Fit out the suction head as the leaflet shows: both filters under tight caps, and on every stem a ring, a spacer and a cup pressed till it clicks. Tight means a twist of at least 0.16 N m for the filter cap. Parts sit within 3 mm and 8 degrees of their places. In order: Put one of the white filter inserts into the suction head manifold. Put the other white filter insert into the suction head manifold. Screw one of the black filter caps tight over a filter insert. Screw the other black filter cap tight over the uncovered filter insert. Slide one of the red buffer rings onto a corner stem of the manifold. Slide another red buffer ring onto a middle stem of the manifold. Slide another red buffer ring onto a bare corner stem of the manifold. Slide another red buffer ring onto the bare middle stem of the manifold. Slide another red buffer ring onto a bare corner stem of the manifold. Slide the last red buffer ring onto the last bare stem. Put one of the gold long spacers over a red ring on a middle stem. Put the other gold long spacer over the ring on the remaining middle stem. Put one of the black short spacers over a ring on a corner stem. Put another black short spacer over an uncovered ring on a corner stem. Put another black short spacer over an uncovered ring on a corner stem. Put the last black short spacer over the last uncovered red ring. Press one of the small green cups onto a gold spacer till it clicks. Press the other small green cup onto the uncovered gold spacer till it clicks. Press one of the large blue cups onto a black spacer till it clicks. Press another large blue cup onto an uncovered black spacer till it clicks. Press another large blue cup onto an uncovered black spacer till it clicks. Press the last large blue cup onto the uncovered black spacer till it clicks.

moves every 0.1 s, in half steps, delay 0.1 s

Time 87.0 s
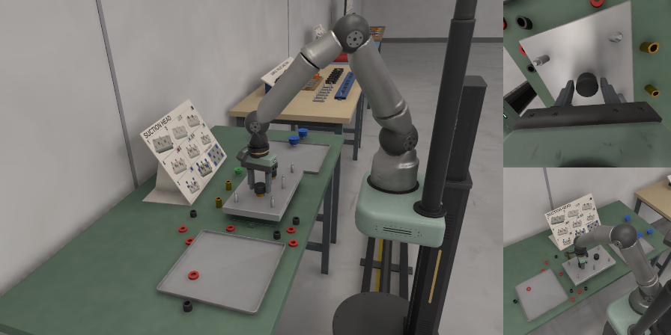C526 R502657528500600500406500533050e567536521

R499500502500392500500
R500500500498392499500
R500500500498392499500
R500500500499392502500
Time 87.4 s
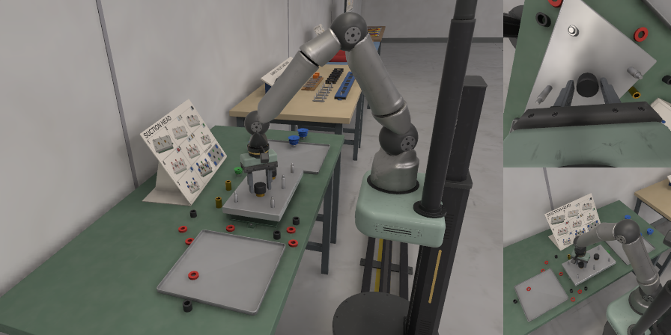C526 R502657528501600500412501453050e567535527

R500500500499392502500
R500500500500392500500
R500500500500392500500
R500500500500392500500
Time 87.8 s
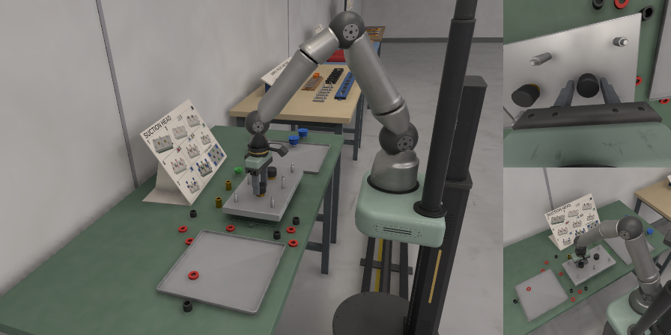C526 R502657528500600500465500406050e567535531

R500500500500392500500
R500500500500392500500
R500500500500392500500
R500500500500392500500
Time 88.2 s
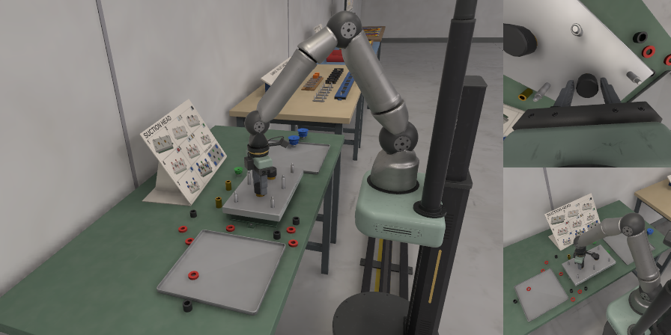C526 R502657528500600500546500411050e566535537

R500502500500392500500
R500500500500392500500
R500500500500392500500
R500500500500392500500
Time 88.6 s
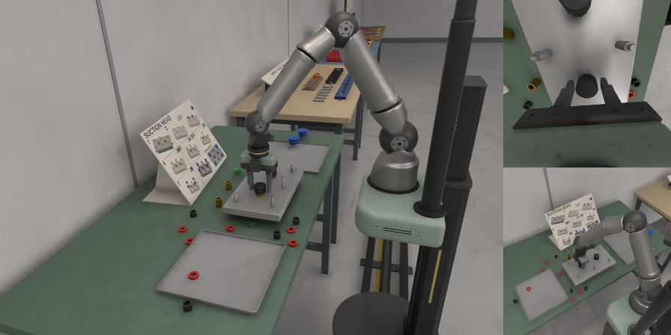C526 R502657528500600500599500484050e566536545

R500500500500392500500
R500500500498392499500
R500500500500398500500
R500500500500424500500
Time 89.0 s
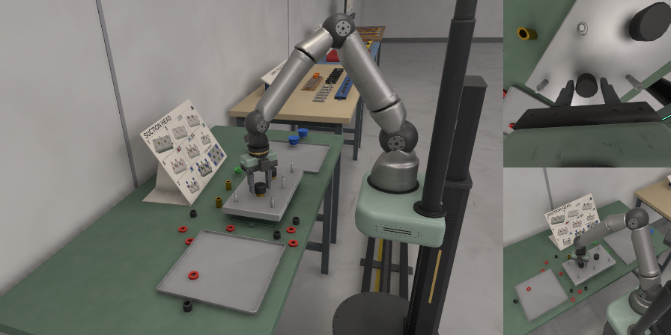C526 R502657528501600500584500554050e565538550

R501500498500454500500
R500500500500478500500
hold
hold
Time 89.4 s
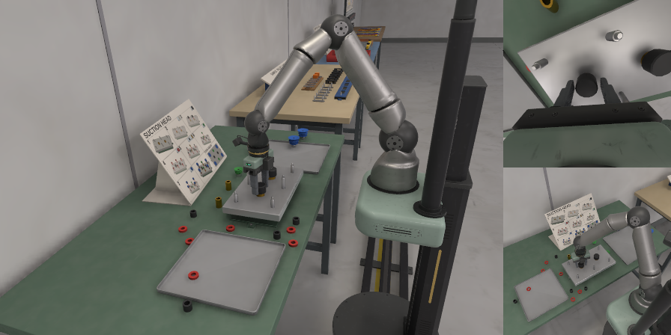C526 R502657528501600500556499583050e565539554

R498500499499502502460
R500500500499500502460
R502500501500500500461
hold
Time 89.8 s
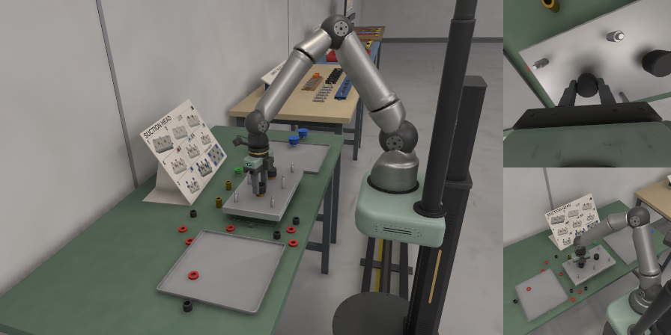C526 R502657528500600500556500583039e565539554

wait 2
R502500501500532500500
R502500501500564500500
R502500501500582500500
R502500501500592500500
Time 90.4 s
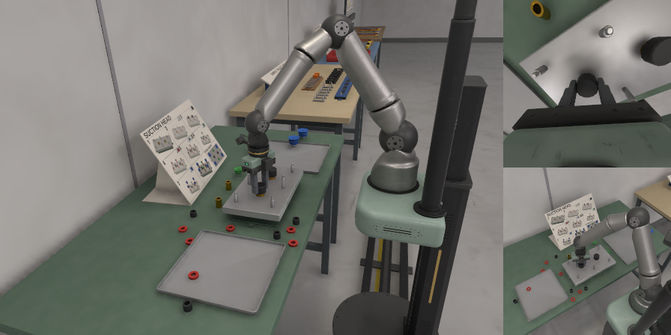C526 R502657528500600500574500567039e565538552

R502500501500596500500
R502500501500598500500
R502500501500598500500
R502500501500596500500
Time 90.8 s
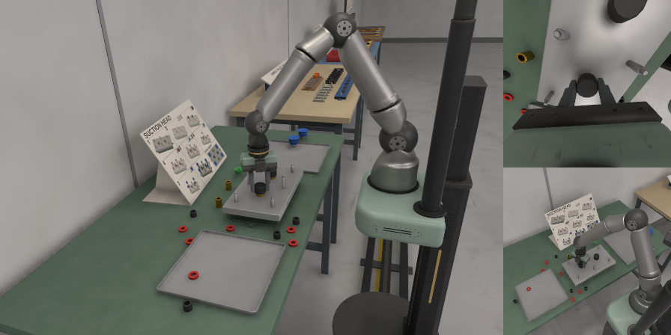C526 R502657528500600500600500493039e566536544

R502500501500596500500
R502500501500596500500
R502500501500596500500
R502500501500596500500
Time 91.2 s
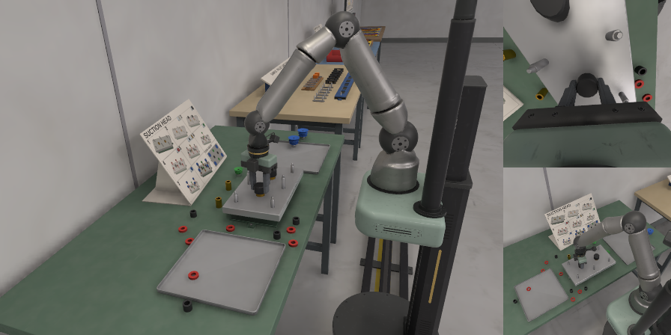C526 R502657528500600500576500435039e566536540

R502500501500596500500
R502502501500596500500
R502502501500596500500
R502502501498594499500
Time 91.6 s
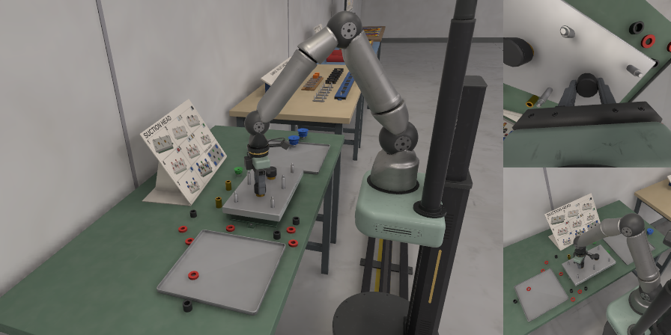C526 R502657528500600500513500401039e566535535

R502502501498584499500
R502502501500572500500
R502500501500560500500
R502500501498550499500
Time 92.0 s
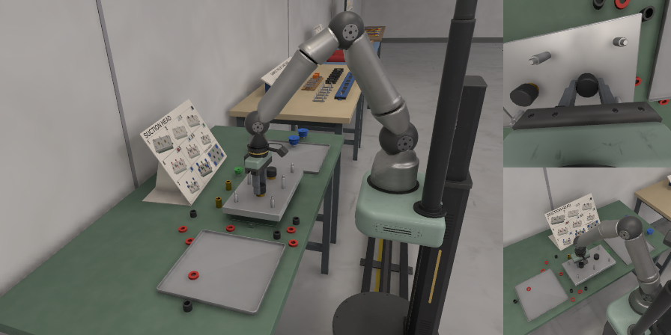C526 R502657528500600500452500413039e567535530

R502500501500542500500
R502500501500536500500
R500500503500528500500
R500500503500518500500
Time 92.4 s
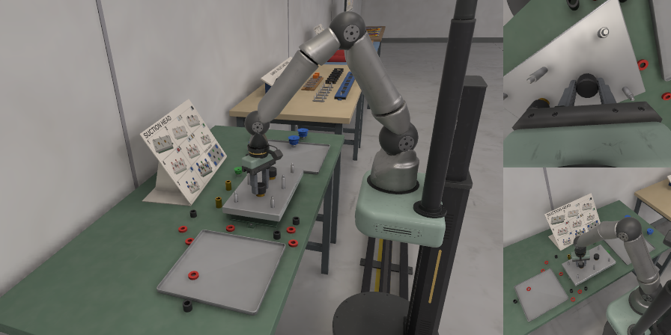C526 R502657528500600500427500432040e567535528

R502500501500510500500
hold
hold
R502500501501502498515
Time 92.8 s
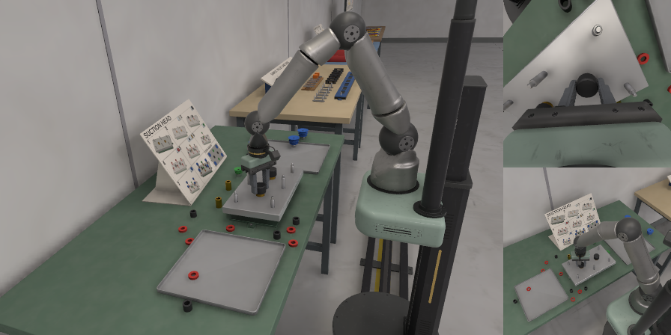C526 R502657528500600500422500437039e567535528

R502500501501502498513
R500500500500502500500
hold
R500494500
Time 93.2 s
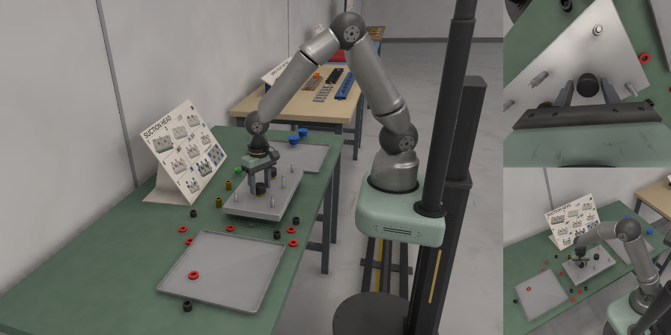C526 R502658528500600500421500438052e567535528

R500484500
R500464500
R498442499
R480434493500500500494
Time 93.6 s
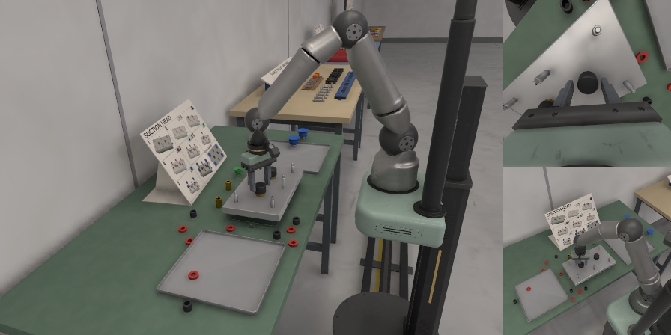C526 R502652528500600500421500438052e571533528

R452444481500498500500
R426470471
R414498467
R408516465500498500500
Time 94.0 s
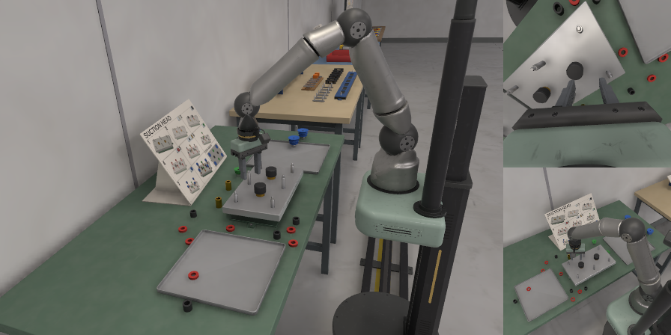C526 R490642523500600500422500438046e565536526

R408524465
R410528464
R411530465499498502500
R410528466
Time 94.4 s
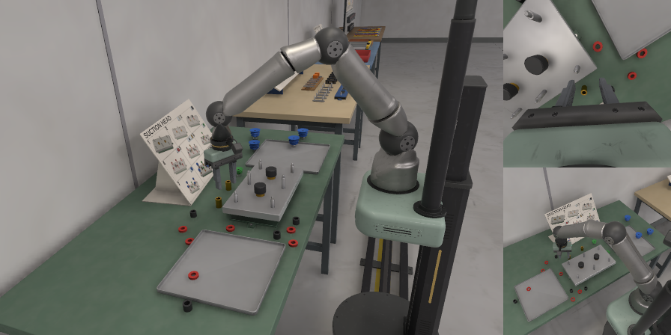C526 R470647515501600500423501437046e548549522

R410528466
R411532465
R411536465500498500500
R423542469
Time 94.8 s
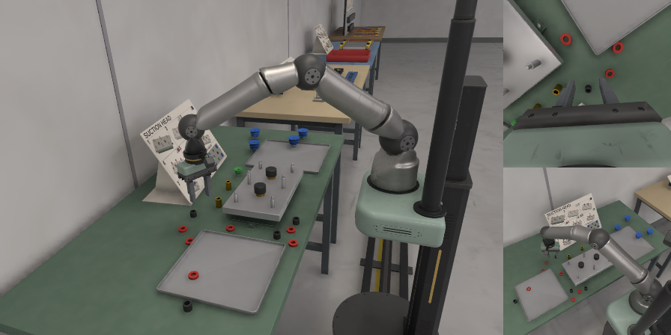C526 R453653508501600500423500436046e537563519

R440550477500498503500
R463544486
R484532495
R496518499
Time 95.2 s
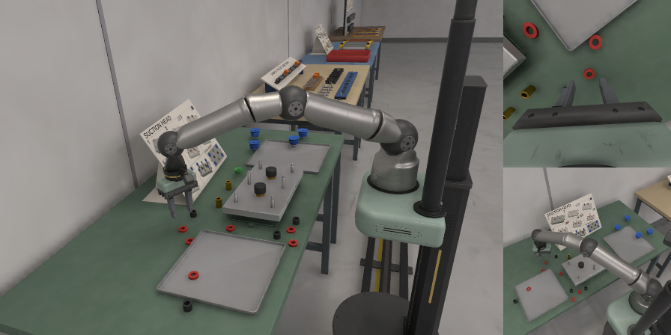C526 R440663503501600500424501435046e527582516

R500510500
R500506500
hold
R500500500
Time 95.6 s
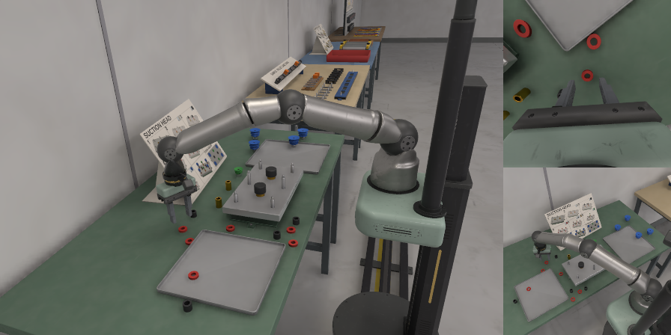C526 R439666503500600500424500435046e526584516

hold
hold
R500512500
R500526500
R499540502
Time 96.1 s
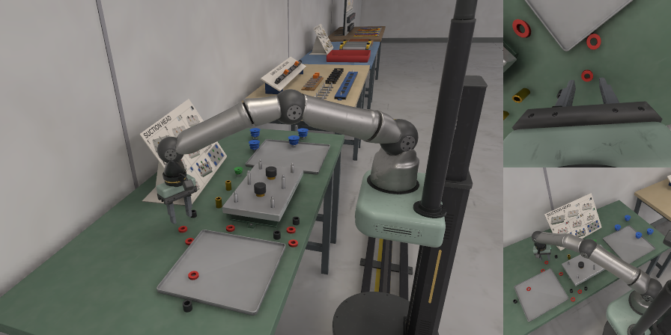C526 R439666503500600500424500435046e526584516

R499544502
R500536500
R500520500
hold
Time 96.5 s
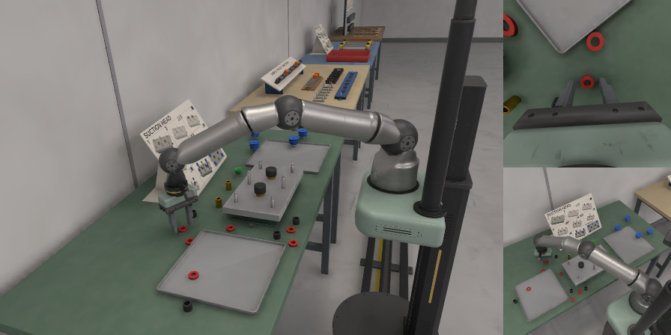C526 R439675503500600500424500435046e524588516

R500502500
R500500500500500500460
R500500500500500500460
R500500500500500500460
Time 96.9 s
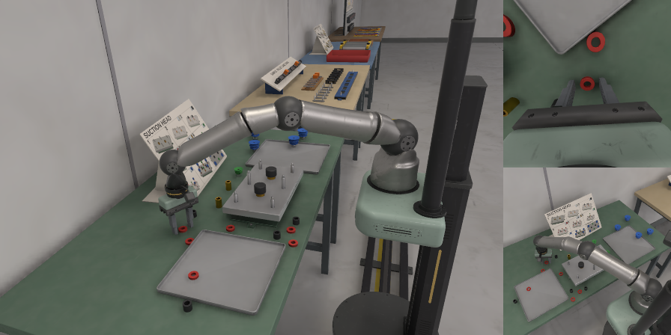C526 R439676503500600500424500435027e524588516

hold
hold
hold
R500488500
R504472501
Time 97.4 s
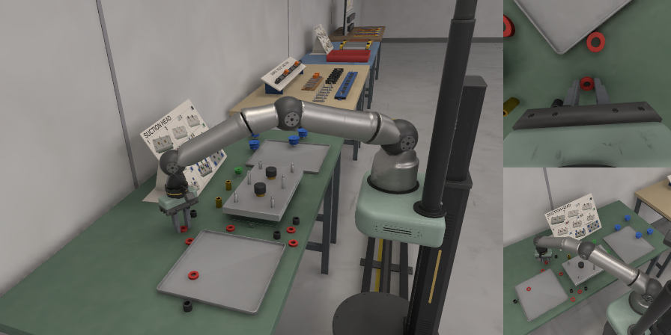C526 R439676503500600500424500435027e524588516

R522454507
R543440516
R563432523
R578436527
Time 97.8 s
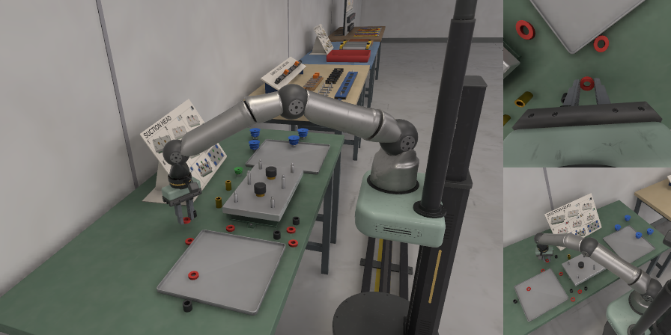C526 R444667505499600500424500435027e529577517

R585442530
R587446531
R588448530
R588450530
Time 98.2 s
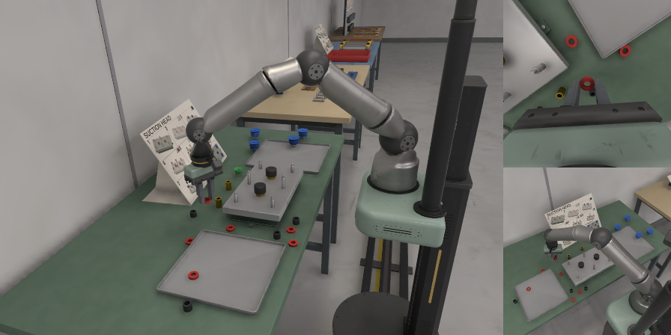C526 R464652512499600500424499435027e547550521

R584458529
R573468526
R543490516
R518510506
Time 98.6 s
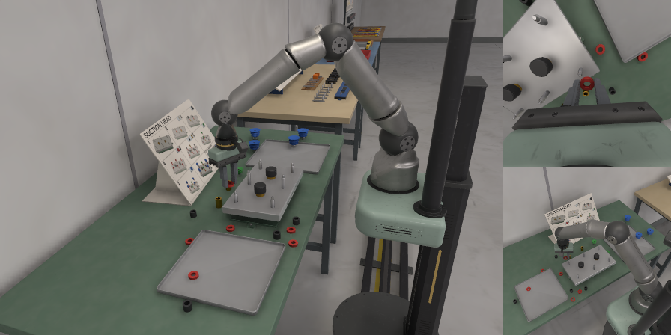C526 R480644518499600500424499435027e559541524

R502516501
R500508500
hold
R500502500
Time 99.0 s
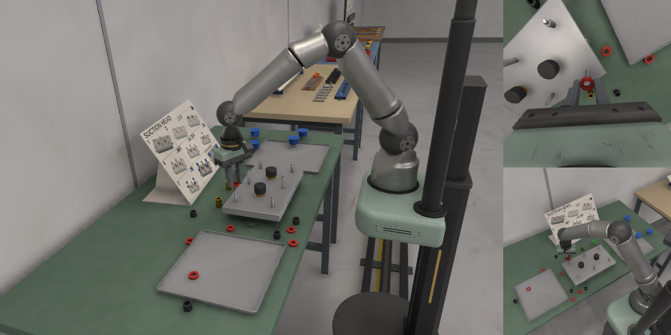C526 R482646518500600500424500435027e559540524

hold
hold
R498510499
R498520499
R500528500
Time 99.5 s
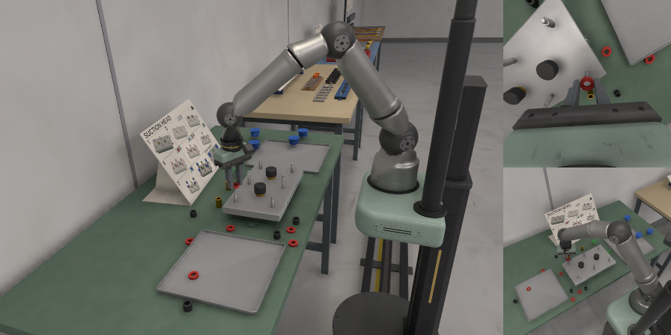C526 R482648518500600500424500435027e559540524

R500532500
R500530500
R500528500
R500528500
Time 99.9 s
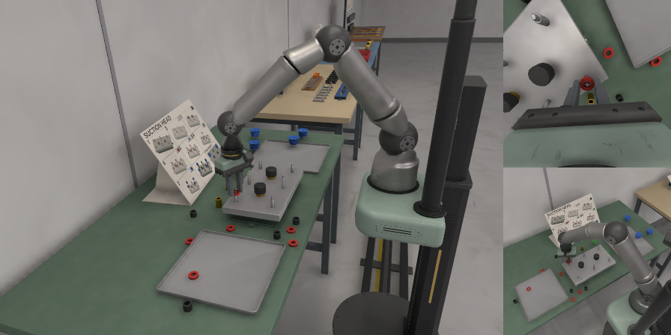C526 R482654518500600500424500435027e556543524

R500532500
R500526500
R500516500
R500506500
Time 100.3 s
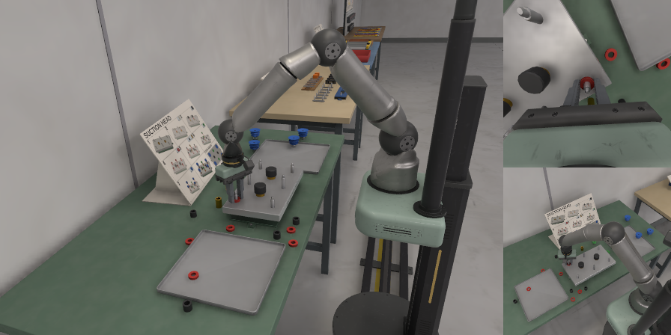C526 R482660518500600500424500435027e553545523

hold
hold
R500500500500500500515
R500500500500500500513
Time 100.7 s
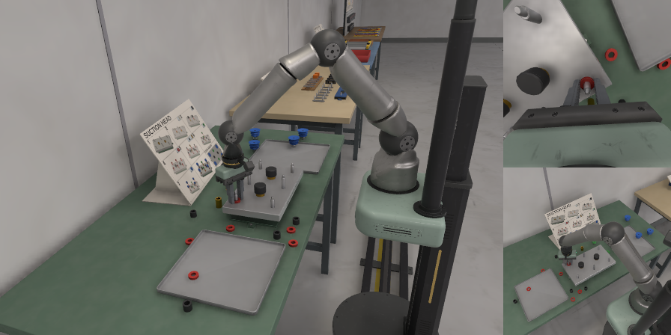C526 R482661518500600500424500435028e553545523

hold
hold
R498498499
R498488499
R500474500
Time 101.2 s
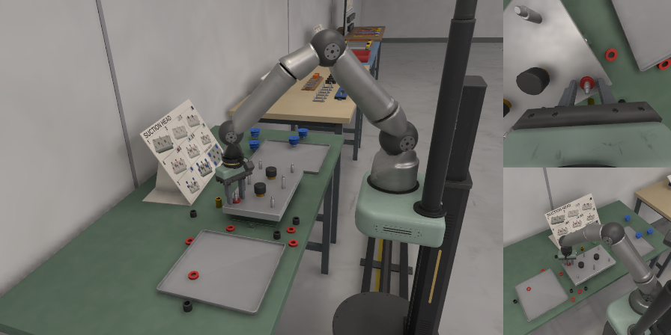C526 R482661518500600500424500435040e553545523

R500448500
R495432496500496500506
R477442480500484500500
R458466463501472498500
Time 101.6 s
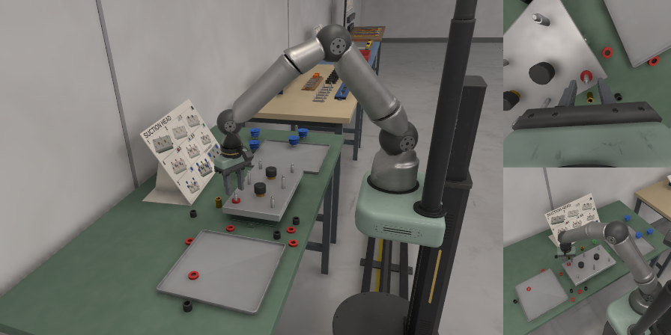C526 R482650518499600500425500434044e557542524

R440496447501468498500
R432520438500470500500
R427534434500474500500
R429540435500476500500
